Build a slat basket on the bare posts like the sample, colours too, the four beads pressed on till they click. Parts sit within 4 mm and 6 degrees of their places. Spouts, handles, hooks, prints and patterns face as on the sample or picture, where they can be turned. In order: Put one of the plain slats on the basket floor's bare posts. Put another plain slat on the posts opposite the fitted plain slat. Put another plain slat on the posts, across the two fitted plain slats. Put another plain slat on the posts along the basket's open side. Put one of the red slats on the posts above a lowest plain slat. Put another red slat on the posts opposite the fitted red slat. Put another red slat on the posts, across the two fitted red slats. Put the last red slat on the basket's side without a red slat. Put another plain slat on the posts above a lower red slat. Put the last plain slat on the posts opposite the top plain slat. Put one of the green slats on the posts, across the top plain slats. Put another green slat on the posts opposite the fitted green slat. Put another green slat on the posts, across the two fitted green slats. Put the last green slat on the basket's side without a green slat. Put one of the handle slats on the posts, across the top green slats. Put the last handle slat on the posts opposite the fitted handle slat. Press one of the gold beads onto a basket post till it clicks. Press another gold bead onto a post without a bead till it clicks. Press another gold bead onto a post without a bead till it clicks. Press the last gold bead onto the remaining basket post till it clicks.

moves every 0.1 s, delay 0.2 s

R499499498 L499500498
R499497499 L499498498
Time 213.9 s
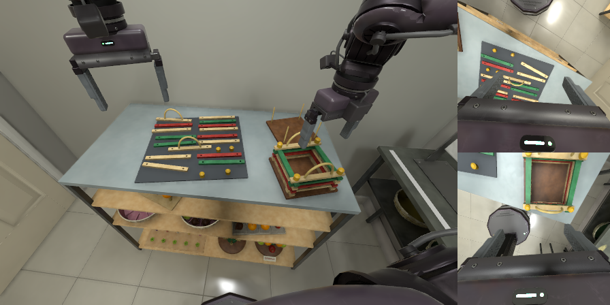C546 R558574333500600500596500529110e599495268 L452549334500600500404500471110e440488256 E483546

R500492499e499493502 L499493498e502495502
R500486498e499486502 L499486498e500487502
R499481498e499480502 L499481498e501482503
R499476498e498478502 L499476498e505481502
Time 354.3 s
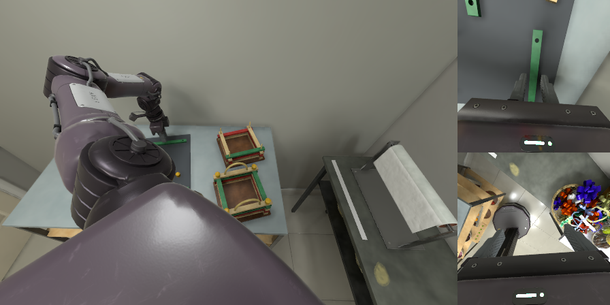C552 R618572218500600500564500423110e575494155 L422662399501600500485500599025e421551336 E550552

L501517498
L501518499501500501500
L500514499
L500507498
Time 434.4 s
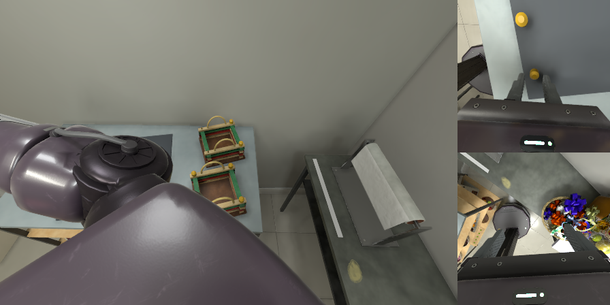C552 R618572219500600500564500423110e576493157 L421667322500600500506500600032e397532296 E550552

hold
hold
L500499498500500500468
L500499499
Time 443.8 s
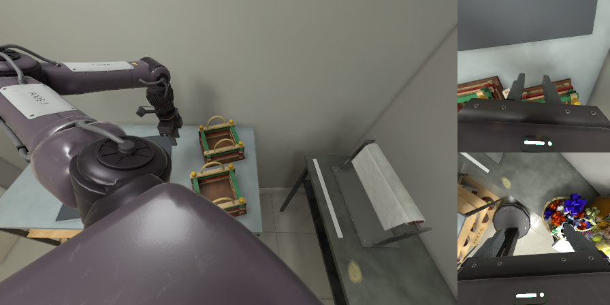C552 R618572219500600500564500423110e575494156 L441641371500600500506500600032e403538314 E550552

L468511460e488489466
L468511460e491488467
L468511459e493488468
L468511459e495489469
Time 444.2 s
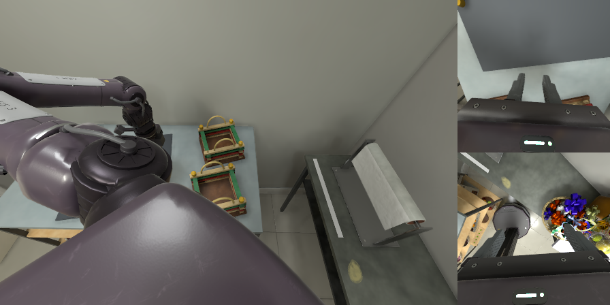C552 R618572219500600500564500423110e575493156 L427646354500600500506500600032e398531299 E550552

L469511460e498487473
L468512460e503481483
L469512460e508476495
L469512460e511476506
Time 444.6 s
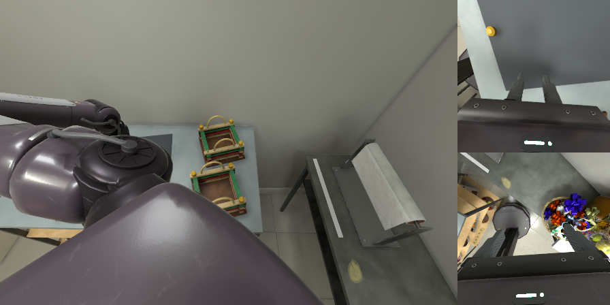C552 R618572219500600500564500423110e576493156 L413651336500600500506500600032e398525288 E550552

L472513464e510483513
L476513471e507492515
L485512482e504500515
L493510492e501504513
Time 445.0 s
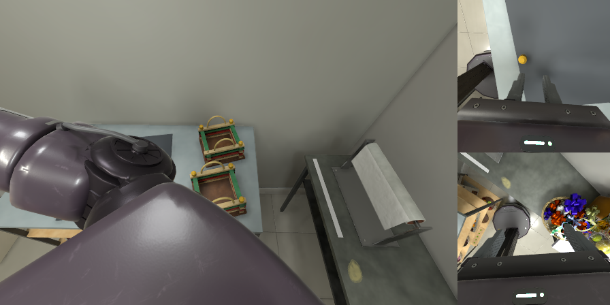C552 R618572219500600500564500423110e576493156 L400657320500600500506500600032e401517292 E550552

L498506497
hold
hold
hold
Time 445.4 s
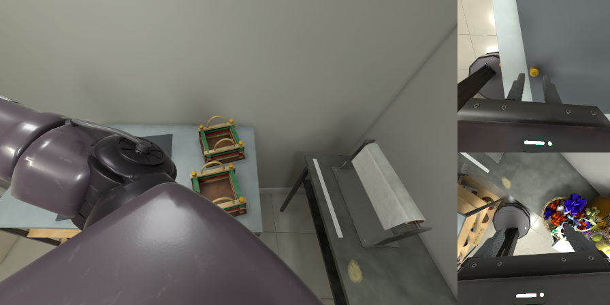C552 R618572219500600500564500423110e576493156 L398661316500600500506500600032e402519296 E550552

L500510499
L500521500
L500522500
L499517500
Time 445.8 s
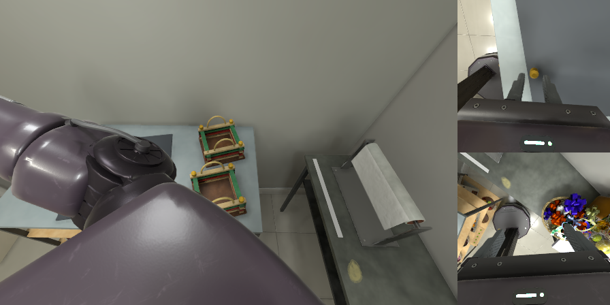C552 R618572219500600500564500423110e576493157 L398666317500600500506500600032e401523298 E550552

L500509499
hold
hold
L500499499500500500468
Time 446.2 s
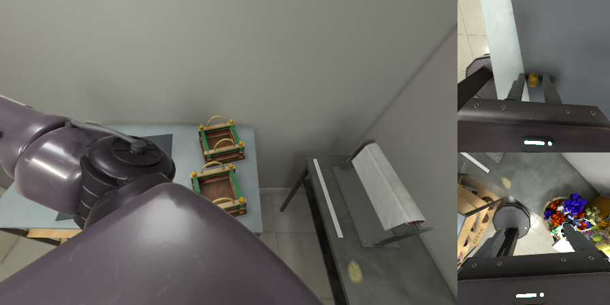C552 R618572219500600500564500423110e576493156 L398671317500600500506500600032e400527301 E550552

hold
hold
hold
hold
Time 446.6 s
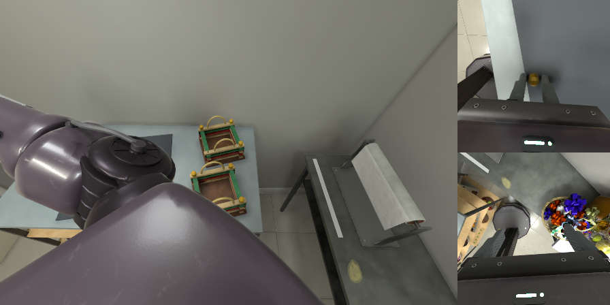C552 R618572219500600500564500423110e576493156 L398671317500600500506500600018e400527301 E550552

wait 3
L500490499
L501480500
L508468503
L517460510e515466494
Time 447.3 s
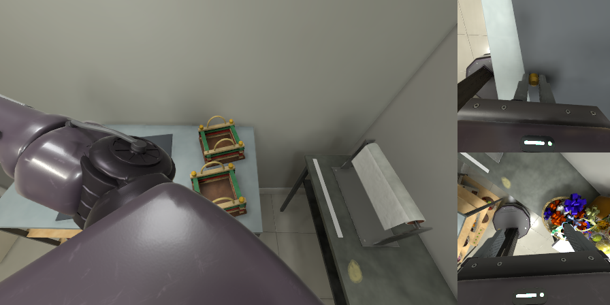C552 R618572219500600500564500423110e576493156 L398668317500600500506500600017e401523299 E550552

L527464516e516470500
L536472522
L541479526
L542484527
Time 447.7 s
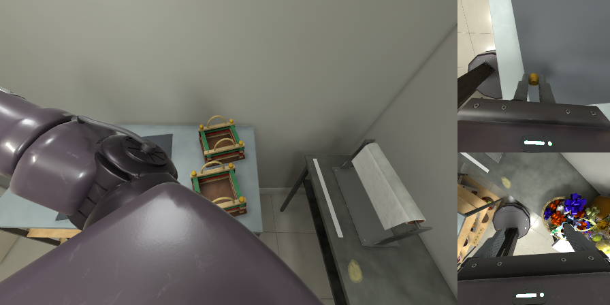C552 R618572219500600500564500423110e576493157 L407652323500600500506500600017e407511298 E550552

L543488527
L543490528
L543492528
L544494528e499519522
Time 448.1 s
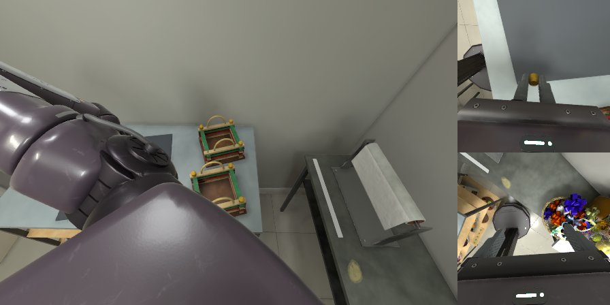C552 R618572219500600500564500423110e575493156 L426645335500600500506500600017e408511303 E550552

L544495528
L544495529
L543495528
L544496528
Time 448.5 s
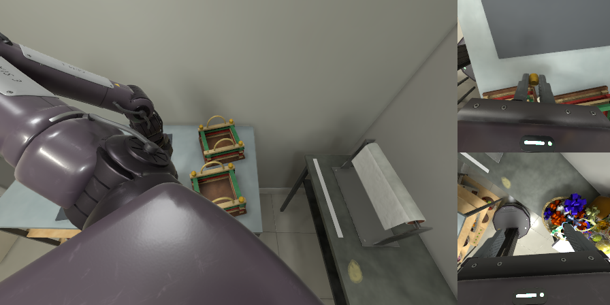C552 R618572219500600500564500423110e575493156 L446643349500600500506500600017e409520314 E550552

L544497528
L543498527
L540500525
L534504521
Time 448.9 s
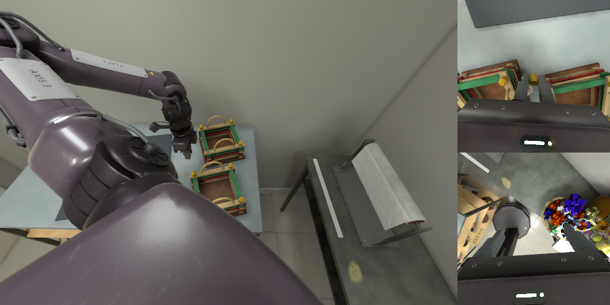C552 R618572219500600500564500423110e575493156 L465641361500600500506500600017e414535328 E550552

L520508512
L508509504
L501505500
hold
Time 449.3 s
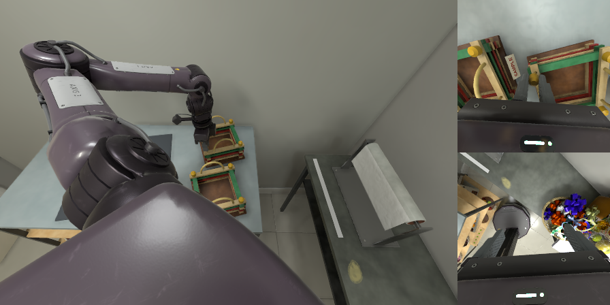C552 R618572218500600500564500423110e575493155 L477644369500600500506500600017e419546334 E550552

hold
hold
L500503499
L500506499
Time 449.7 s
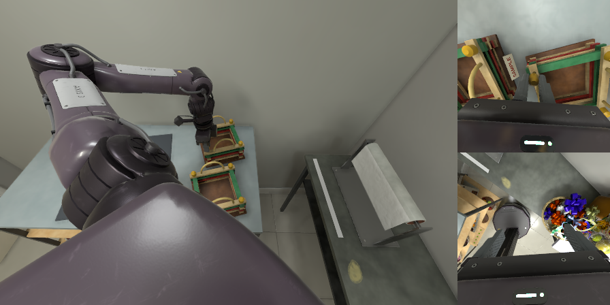C552 R618572218500600500564500423110e575493156 L478645370500600500506500600017e420546335 E550552

L500506499
L499505499
L499506499
L500506499
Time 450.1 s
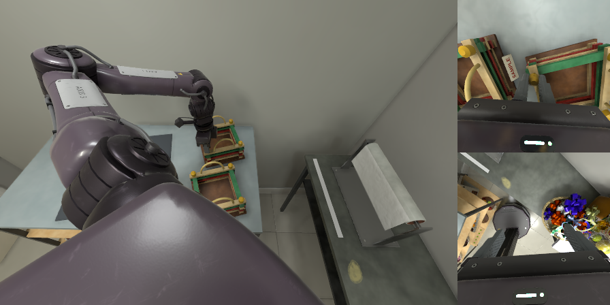C552 R618572218500600500564500423110e575493155 L478648370500600500506500600017e420547335 E550552

L500506499
L500506499
L500509499
L499512499
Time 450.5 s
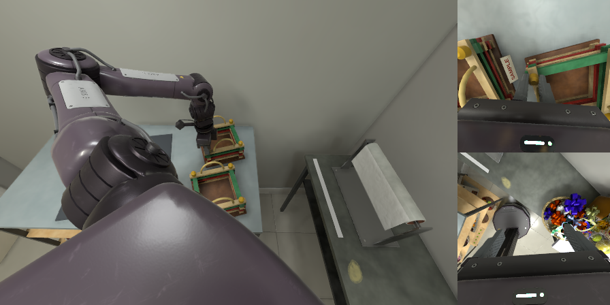C552 R618572219500600500564500423110e575493156 L478650370500600500506500600017e421548336 E550552

L499515499
L500517498
L500518498
L499518498
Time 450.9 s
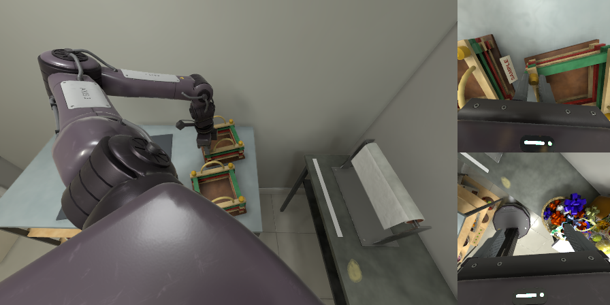C552 R618572219500600500564500423110e575494158 L478650371500600501506499600018e421549338 E550552

L499517498
hold
hold
hold
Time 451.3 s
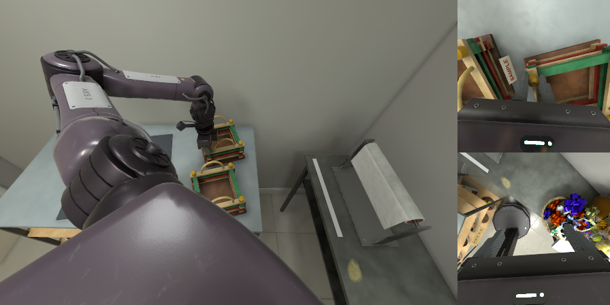C552 R618572219500600500564500423110e575494158 L478651372500600501506499600017e421549338 E550552

L499512498
L499509498
L499504498
L499500498
hold
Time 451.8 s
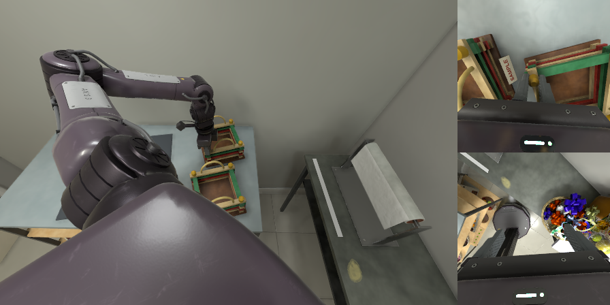C552 R618572219500600500564500423110e575493157 L478651371500600501506500600017e421549337 E550552

L499499498
hold
hold
hold
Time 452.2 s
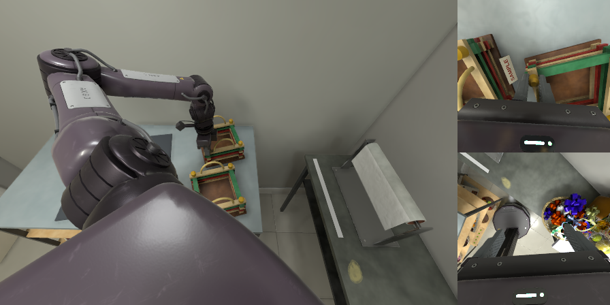C552 R618572218500600500564500423110e575493156 L478651370500600500506500600017e421548336 E550552

hold
L499497499
L499495499
L500494499
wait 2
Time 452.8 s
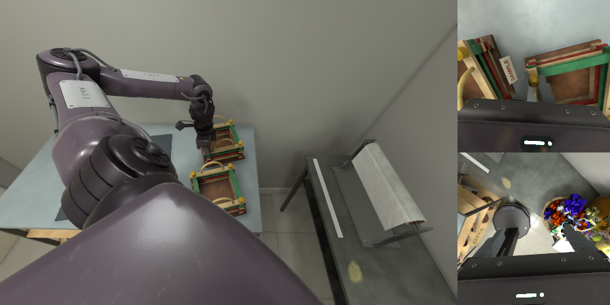C552 R618572218500600500564500423110e575493155 L477650369500600500506500600017e421548335 E550552

hold
L500500498
L500502498501500499515
L500502499
hold
